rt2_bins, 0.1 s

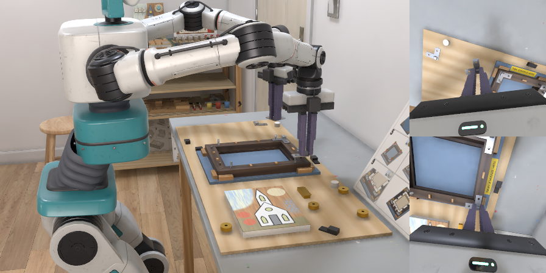R 555 -139 855, 0 0 -100, 100 -1 0, 11. L 569 138 872, 0 0 -100, 37 -93 0, 11. Base. Camera 18 -1316 1350, 20 92 -33, 98 -22 -3

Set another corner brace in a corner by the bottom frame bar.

0 128 128 128 129 127 130 255 113 114 128 128 129 122 255 128 128 128
